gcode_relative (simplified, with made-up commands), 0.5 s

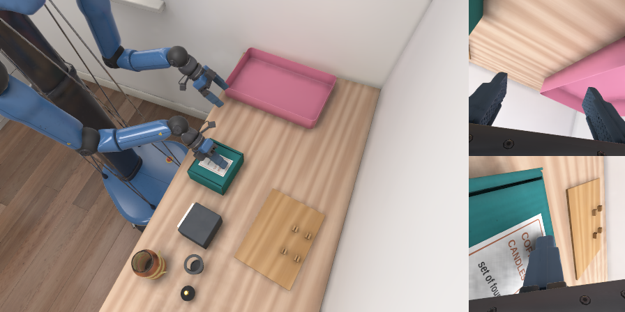R 586 -7 93, 76 -8 -64, 64 -7 77, 0. L 473 242 167, 70 4 -71, -24 95 -18, 94. Base. Camera 881 -420 1123, -23 40 -89, 91 40 -6

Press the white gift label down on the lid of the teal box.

T1 G91 G1 X-8.4 Y1.9 Z6.9
